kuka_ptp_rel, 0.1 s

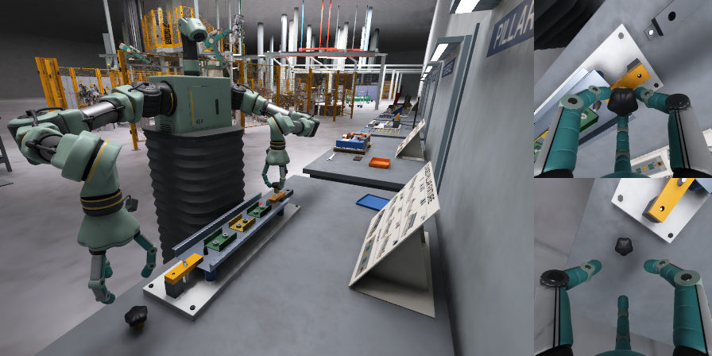R joints 64 67 -64 76 -135 108 141, 481 -539 144, 0 1 -100, 98 19 0, 69, tips 0 -43 147, 37 21 147, -37 22 146. L joints 67 32 -80 125 -150 122 138, 377 108 124, 0 0 -100, -1 100 0, 37, tips 0 27 147, 23 -14 147, -22 -13 146. Torso joints 448. Base. Camera 951 -680 492, -59 74 -33, 78 62 1

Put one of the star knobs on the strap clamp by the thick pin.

R: GRIP(68.9)
L: PTP_REL {A1 -0.29, A2 -0.04, A3 -0.14, A4 -0.20, A5 -0.25, A6 -0.25, A7 -0.01}
L: GRIP(22.3)
